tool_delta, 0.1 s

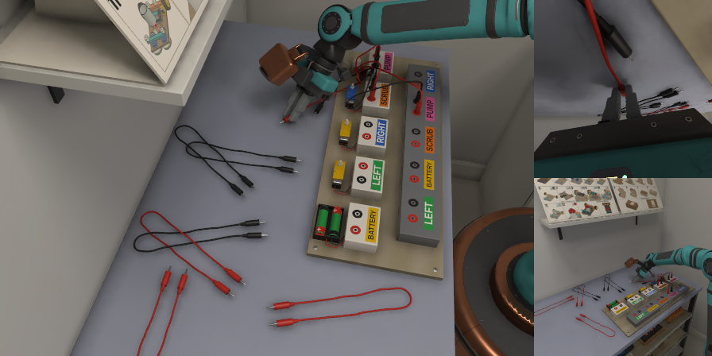R 61 829 857, -47 80 -37, 62 0 -79, 10. Camera 852, 0 78 63, 100 0 0

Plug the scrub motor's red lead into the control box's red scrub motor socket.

R465505449497506496490
